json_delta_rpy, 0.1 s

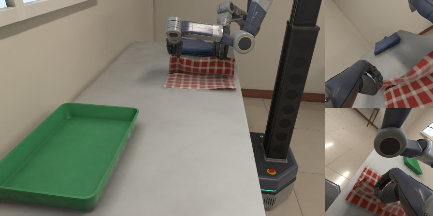R 254 144 120, 0 -1 -100, 5 100 -1, 0, tips 16 42 122, 20 57 125, 4 57 125, -13 51 122, -27 53 109. L 476 149 117, -2 -26 -97, -12 96 -25, 0, tips 16 -45 122, 20 -57 125, 5 -57 124, -13 -52 122, -28 -55 109. Base. Camera 341 1494 531, 14 -87 -47, -99 -16 0

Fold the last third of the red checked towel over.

{"right": {"position": {"x": 0.2, "y": 5.9, "z": -4.4}, "rotation": {"roll": -0.8, "pitch": -0.1, "yaw": 0.3}}, "left": {"position": {"x": -0.1, "y": 6.1, "z": -4.4}}}
